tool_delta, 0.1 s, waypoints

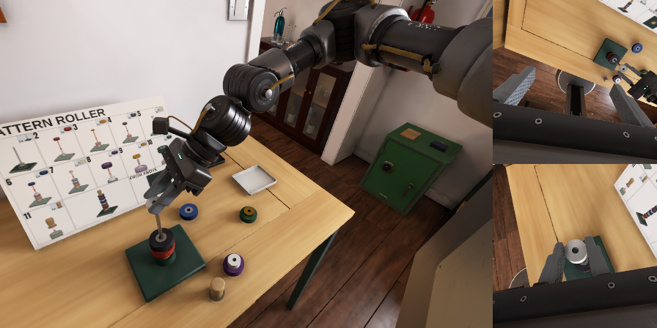R -142 363 319, -61 71 -35, -50 0 87, 30. L -324 69 182, 0 100 0, 64 0 77, 110. Camera 582, 7 62 78, 99 -11 0

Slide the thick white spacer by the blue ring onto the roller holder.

R499501503499501500470 L500500499
